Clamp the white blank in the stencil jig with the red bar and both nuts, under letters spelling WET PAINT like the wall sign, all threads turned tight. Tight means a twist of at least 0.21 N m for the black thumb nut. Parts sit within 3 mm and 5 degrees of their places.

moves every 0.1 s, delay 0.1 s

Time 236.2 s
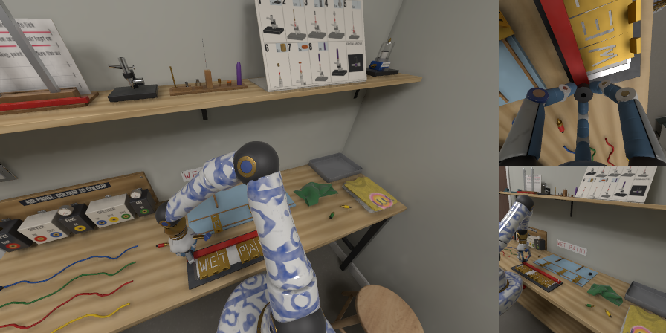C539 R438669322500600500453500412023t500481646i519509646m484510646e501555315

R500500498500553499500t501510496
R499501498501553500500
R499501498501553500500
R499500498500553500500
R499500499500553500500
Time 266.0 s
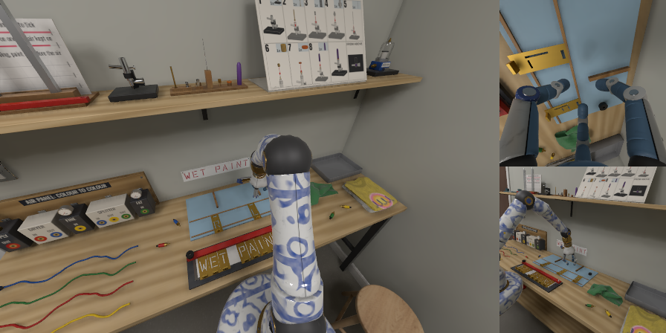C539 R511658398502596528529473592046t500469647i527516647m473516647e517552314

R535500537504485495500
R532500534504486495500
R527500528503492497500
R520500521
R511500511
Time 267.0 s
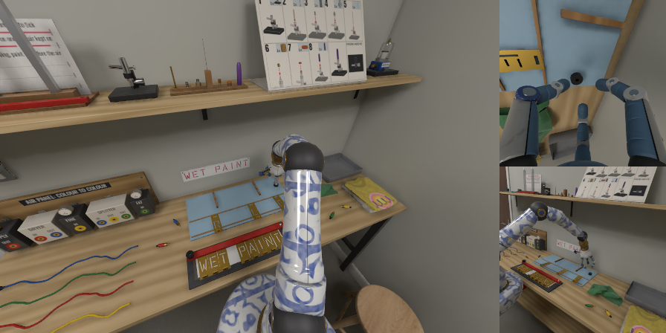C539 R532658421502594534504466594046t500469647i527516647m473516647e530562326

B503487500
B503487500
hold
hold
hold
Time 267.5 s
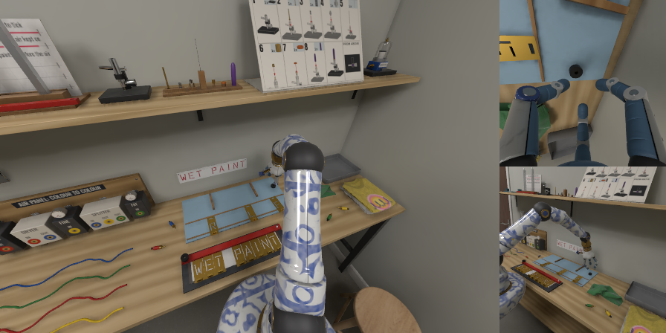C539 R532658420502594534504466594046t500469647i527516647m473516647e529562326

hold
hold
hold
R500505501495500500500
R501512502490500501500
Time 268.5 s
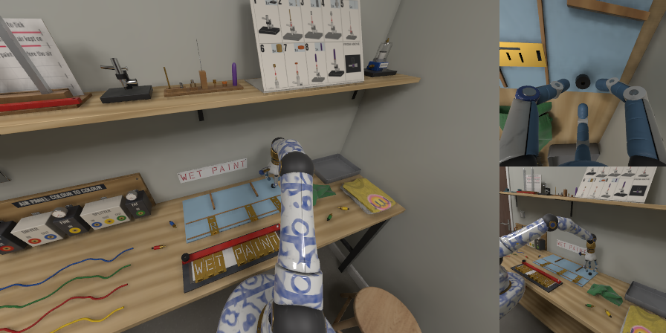C539 R533666421500600509504491600046t500469647i527516647m473516647e530579338

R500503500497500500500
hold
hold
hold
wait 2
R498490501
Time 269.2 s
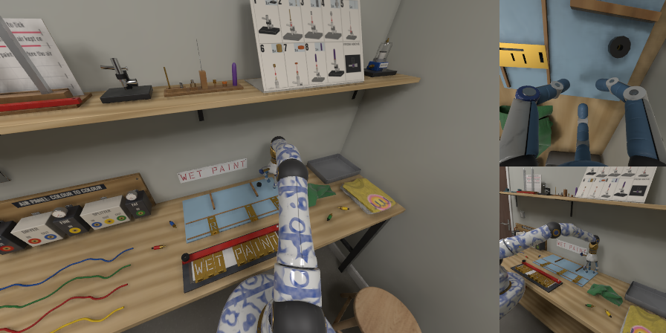C539 R533669421500600500503500600046t500469647i527516647m473516647e530587342

R494480501501500500500
R480480503506500500500
R466486506510500500500
R461498507507500500500
R463510507
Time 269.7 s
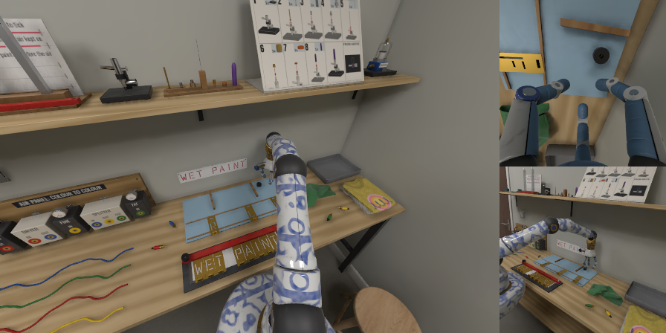C539 R524661423500600508503492600046t500469647i527516647m473516647e526579339

R474518507495500500500
R485518505490500500500
R493514502493500500500
hold
R500501499
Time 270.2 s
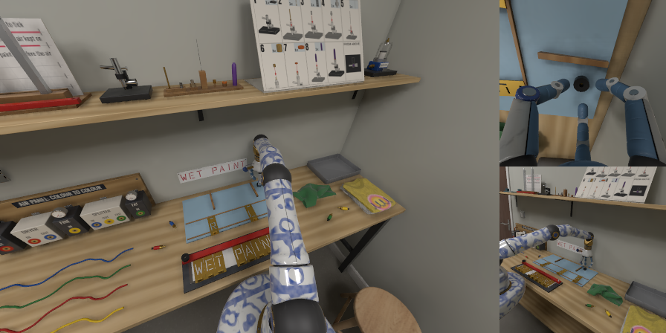C539 R512669425500600500503500600046t500469647i527516647m473516647e519593344

hold
hold
hold
hold
hold
R500503499499500500500
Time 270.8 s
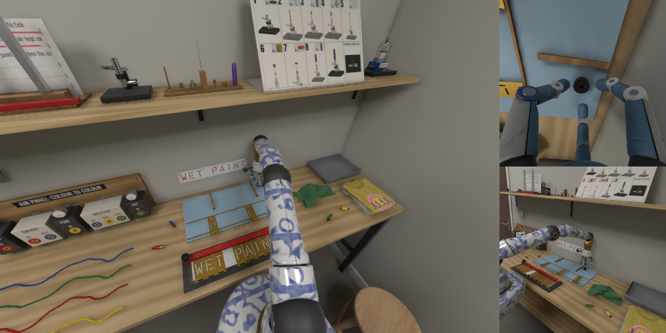C539 R512669425500600501503499600046t500469647i527516647m473516647e519594345

R500507498
R500511499
R500512499t500503500i498499500m503498500
R500509500t500505500i496498500m505497500
R500506500t500505500
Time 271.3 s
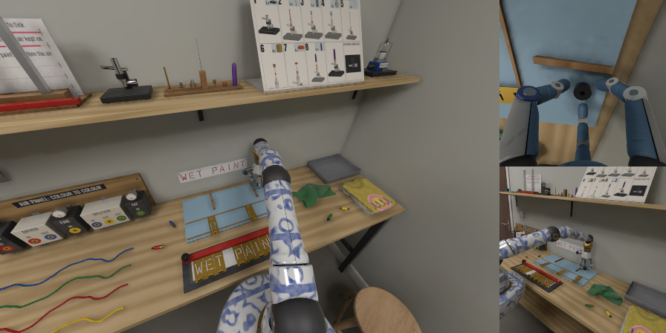C539 R512674425500600499503501600044t500470647i526515647m475515647e519595345

Rt500505500i496497500m505497500
R500501500t500505500i496497500m505497500
Rt500505500i496497500m505497500
Rt500505500i496498500m505497500
Rt500505500i496498500m505497500
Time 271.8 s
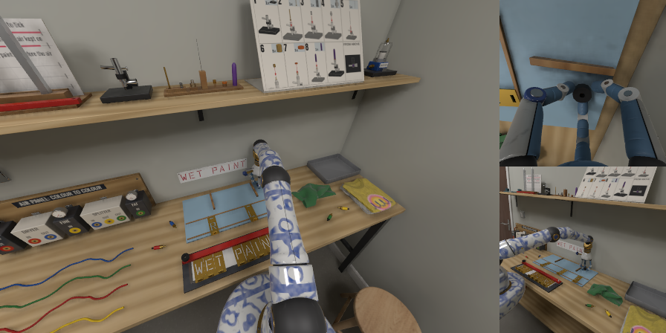C539 R512675425500600500503500600030t500478647i521512647m481511647e519596346

Rt500500499i496498500m500499500
Rt500502499i498499499m503498498
Rt500505497i495497497m507495496
Rt500509497i491495496m512493495
Rt500508498i493496497m509494496
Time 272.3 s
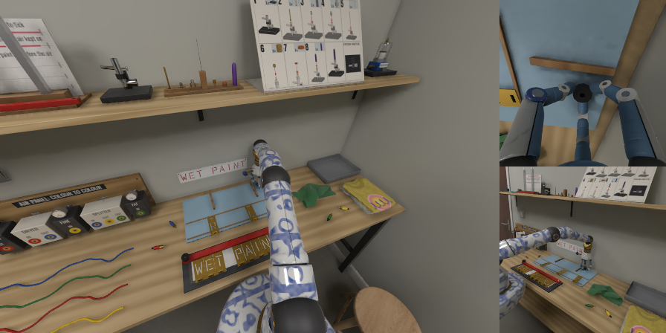C539 R512675425500600500503500600025t500479646i518510646m483510647e519596346

R500499500t500507498
R500493500
R500486499500499500500
R500480498501493500500
R501476496502486500500
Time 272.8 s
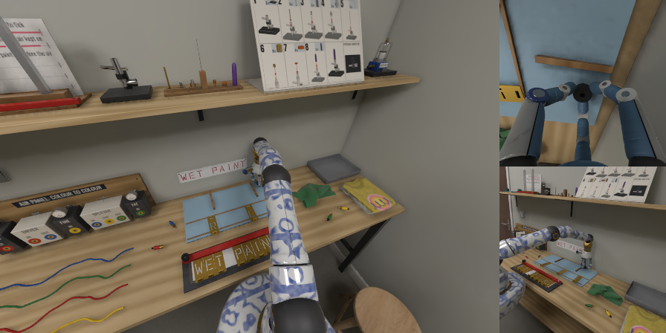C539 R512671425500600500501500600024t500480647i518510646m484510647e519595345

R503474489503483500500
R505475481505483500500
R507480474505483500500t500508496i492495496m510493495
R508486469505482500500t500509496i491494495m511492494
R508492466505482499500t500510496i490494495
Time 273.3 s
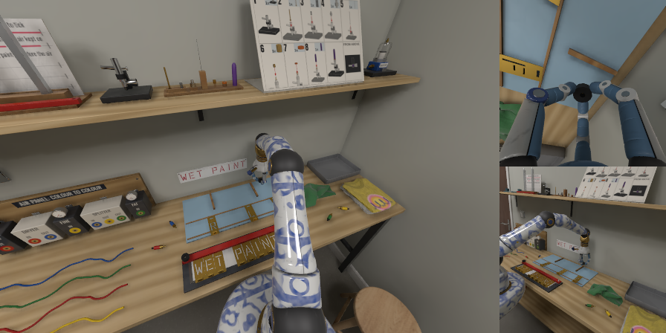C539 R514659416499600509469492595024t500480647i518510646m484510647e523573335

R508497465504483498500
R508499465503483498500
R508500465502483498500
R508500466501483497500
R508500466499483497500t500508496i492494496m510493495
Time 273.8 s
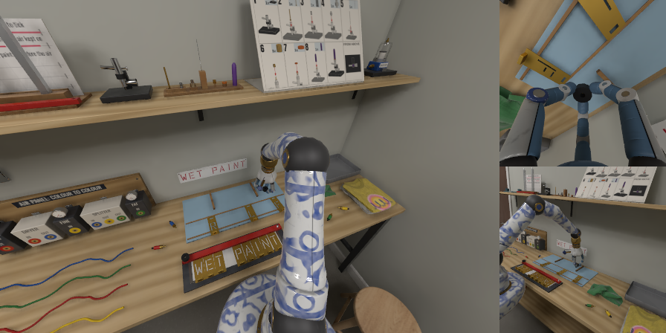C539 R518658397499599517439486578023t500480647i517510646m484510647e528555319

R508500467498483497500t500509496i491494496m511492494
R508499467496483498500
R508499467495483498500t500510496
R508500467495483498500
R508500467495483498500t500508497i492495497m509493496
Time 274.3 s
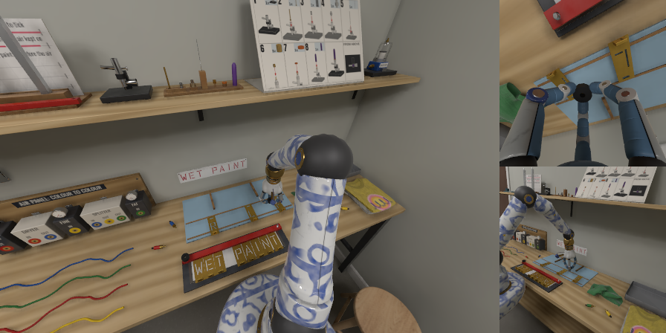C539 R523658379500599512416493554023t500480646i518510646m484510647e531547307

R507500467495483498500t500509497i491494496m510492495
R507501468494483499500t500510496
R507503470494483500500t500509496i492495496m509493495
R507505474495483500500i491494496m510492495
R506507478495484500500t500507497i494495497m507494496
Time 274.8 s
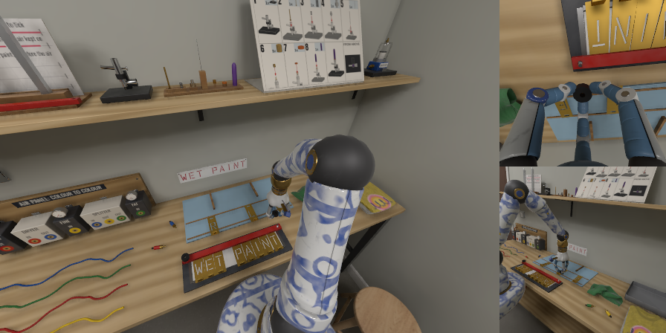C539 R527659361500600503403499525024t500480647i518510646m484510647e533543298

R503510484497490500500
R502511490
R502507494i494496497
hold
hold
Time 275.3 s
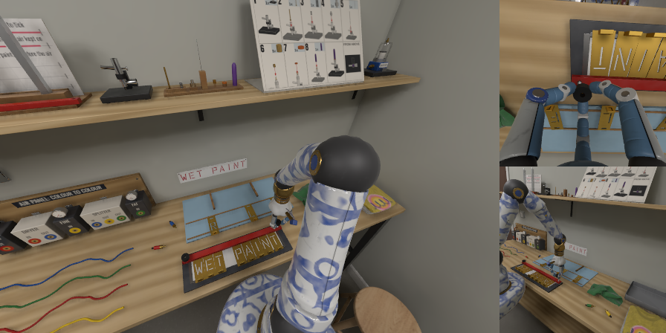C539 R528663354500600500401500512024t500480647i518510646m484510647e534543297

R500500500
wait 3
R500501501
R502502502500499500500
R503503503
R503504502
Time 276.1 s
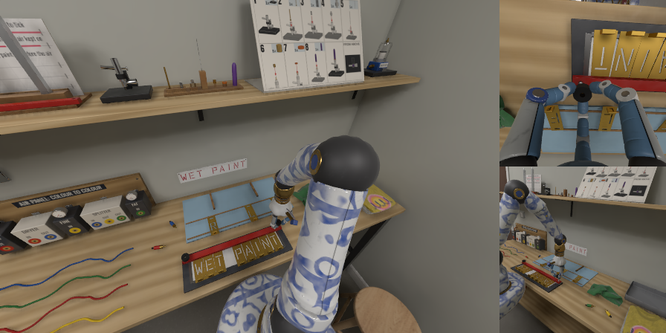C539 R529664355500600500401500512024t500480647i518510646m484510647e535543298

R501504501
R500504500
R500505500
R500505500m506493496
R500504500
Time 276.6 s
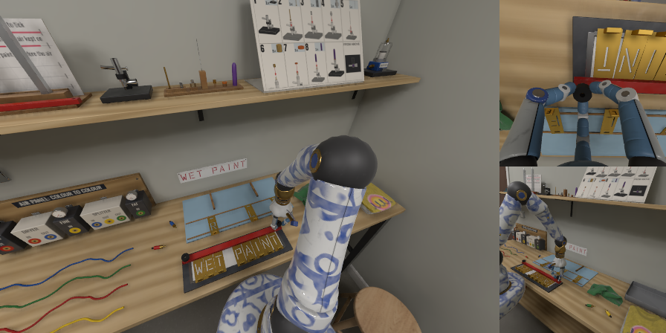C539 R529667355500600500401500512024t500480647i518510646m484510647e536544300

R500504500
R500505500t500509497i493495497m507493497
R500499500t500509496i492494496m508493496
Rm508493497
Rt500510496
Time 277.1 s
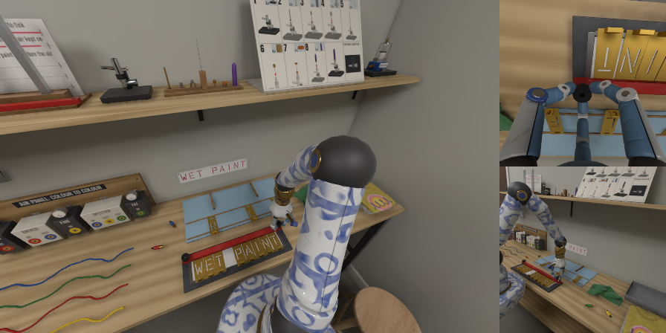C539 R529667355500600500401500512024t500479647i518510646m484509646e536544301

Rt500509496
hold
hold
Rt500507498i494496498m506494497
R501501499
R501501498t500508497
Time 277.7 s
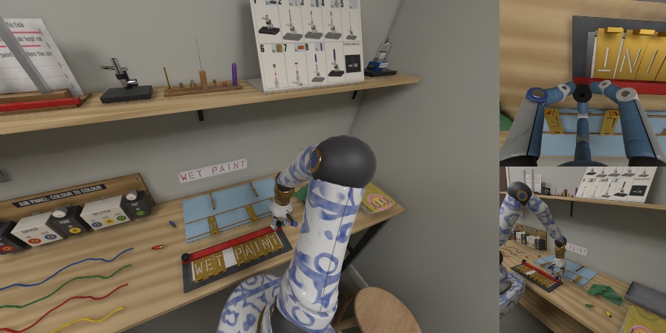C539 R529667355500600500401500512024t500480647i518510646m484509647e536544301

R501500499t500509496i493495497m508493496
R502501501t500510496i492494496m509492495
R501501502
R500500502t500509496m508492496
R499501502t500510496m509492496
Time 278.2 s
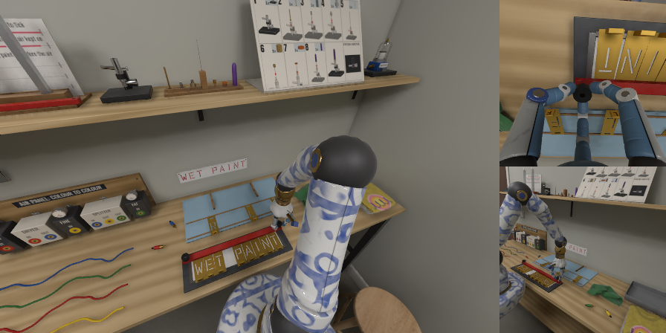C539 R530667355500600500401500512024t500480647i518510646m484509647e536544301

R498501502i491493496m510492495
R498500501
R498501500
R498500498t500508497i495496497m506494497
R499500497
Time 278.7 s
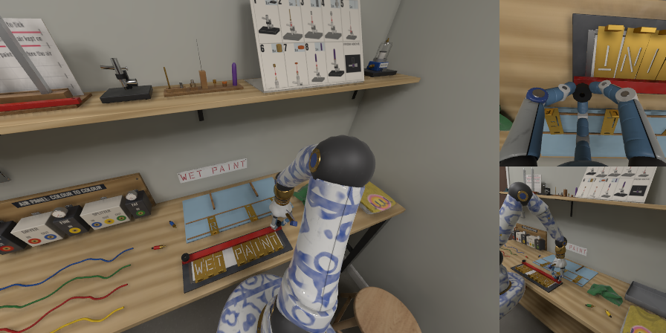C539 R529668356500600500401500512024t500480647i518509646m484509647e536545301

R500500497
R501501498t500509496i494495497m508494496
R502501498t500510496i493494497m510493495
R502501498t500511495i492493496m511492494
R501501499
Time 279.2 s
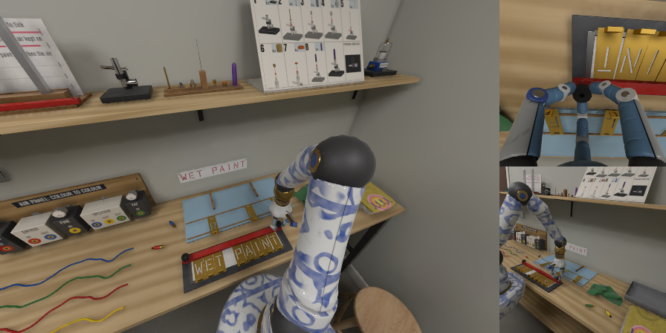C539 R529668355500600500401500512024t500480647i517510646m483509647e536544301

R500501500
R500501500
Rt500509496i494493496m509493495
Rt500508497i496495498m507494497
hold
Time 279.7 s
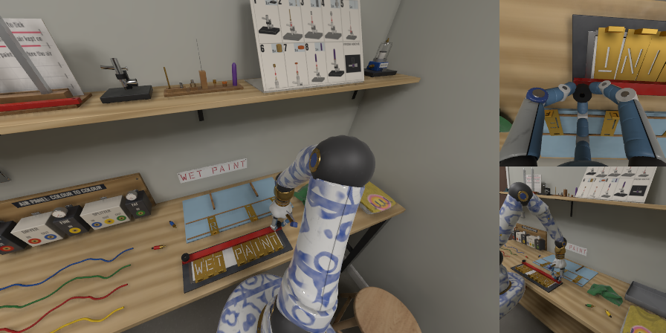C539 R529668355500600500401500512024t500480647i517510646m483509647e536545301

R500501500500500499500
R500502500
R500503499
R501503499
R501504499i495494497m508494496
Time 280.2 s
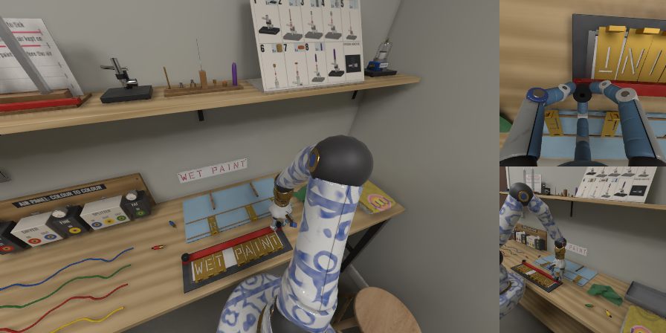C539 R529669355500600500401500512024t500480647i518510646m483510647e536545302

R500500500t500509496i493493496m510492495
Rt500510496i492492496
R500500499
Rt500509496m510492495
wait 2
R501500499500522500500i492492495m511492494
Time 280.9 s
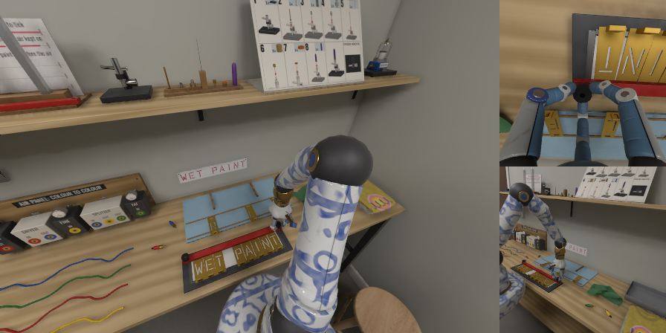C539 R529669355501600500401500512024t500480647i517510646m483510647e536545302

R501500499500545500500t500511495i491491494m512491493
R501500499500552499500
R501500499500553499500
R500499499500553499500i490492495m511490494
R500499499500553500500
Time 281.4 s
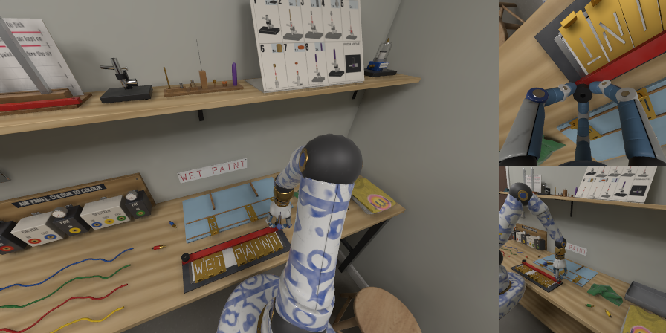C539 R530669355501600500426500568023t500480646i518509646m484510647e531545302

R500500499500553500500
R500499499500553499500
R500499499500553499500
R500500499501553499500
R500499500501552499500
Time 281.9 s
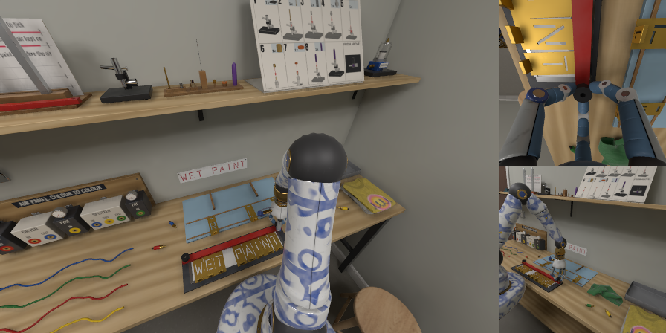C539 R530669355500600500527500596023t500480646i518509646m484511647e525544303

R500499500500552500500
R500500500500552500500
R500499500501552499500i489494495m510489494
R500499500501552499500
R500499500500552499500
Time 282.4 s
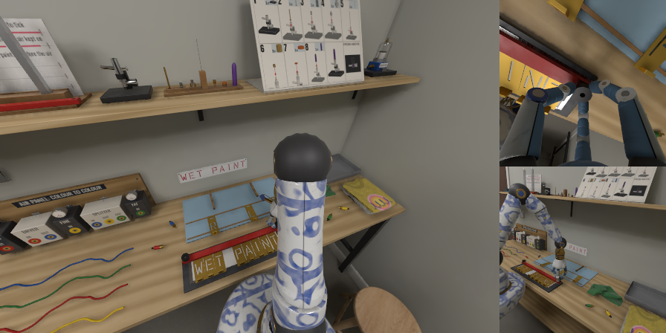C539 R530669355500600500596500529023t500480646i518509646m484510647e519545303

R500499500500552499500
R500499500501553499500
R500499500501553500500
R501499500500552500500e491502501
R501499501500552499500
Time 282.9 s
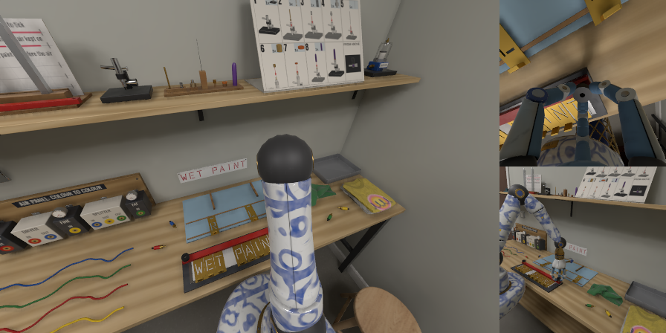C539 R530670355500600500576500435023t500480646i518510646m484510647e513546304

R501499501500548499500t500509496i493495496m508492495
R501499500500530499500t500503499i498498499m503497498
Rt500499500i501500500m500501500
R501499500500501500500t500498500i502500500m500501500
Rt500498500i502501500m499501500
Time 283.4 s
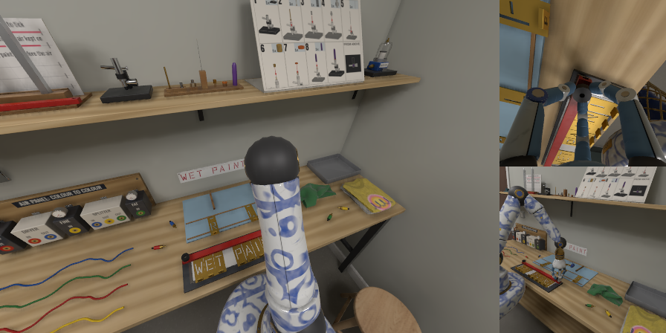C539 R530669355500600500520500402025t500479647i517510646m482510647e508547304

Rt500498500i503501500
R500500500t500496500i504502500m496503499
Ri503502500m495503499
Rm496502499
Ri501501500m498501500
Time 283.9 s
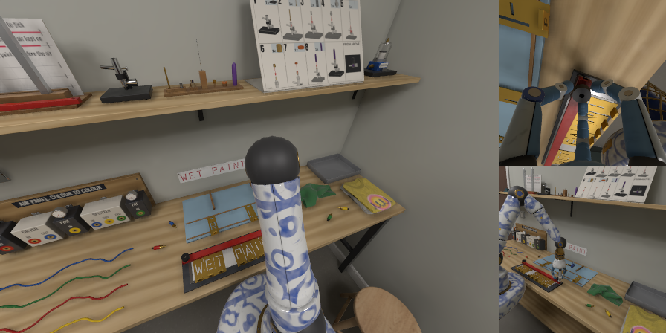C539 R530669355500600500520500402034t500474647i522512646m478513647e508547305

R500500500500496500500
R500500500500478500500m501500500
R500500500500458500500
R500500500500449501500
R500500500500448501500
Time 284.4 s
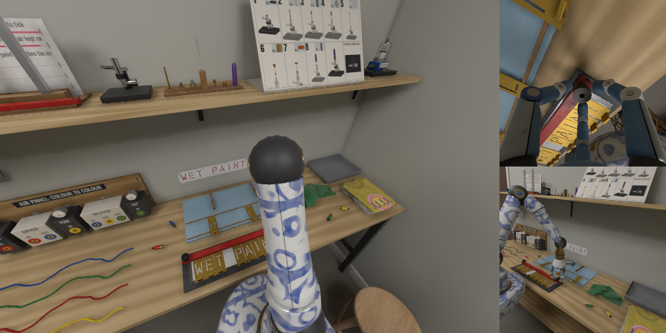C539 R530669355501600500542500409037t500474647i523513646m477514647e510546304

R500500500500448501500
R499500500499448500500
R500500500499448500500
R500500500500447501500
R500499500500447501500
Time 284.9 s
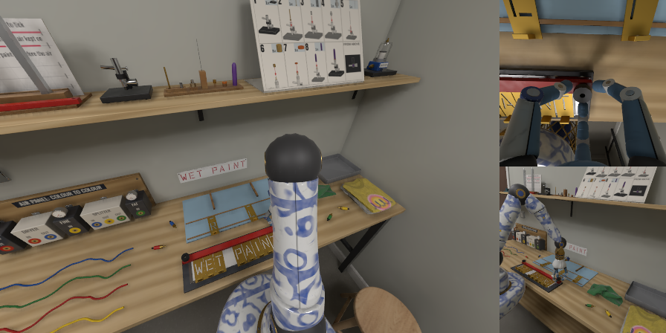C539 R530670355501600500600499496037t500474647i523513646m477514647e517545304

R500499500500448501500
R500500500499448501500
R500500500499448501500
R500500500500448501500
R500500500500448501500
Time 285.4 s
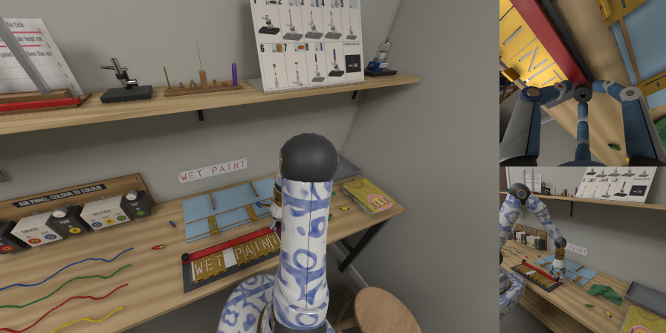C539 R530669355500600500557500582037t500474647i523513646m477514647e523544303

R500500500500448500500
R500500500500448500500
R500500500499447501500
R500500500499447501500
R500500500500448500500
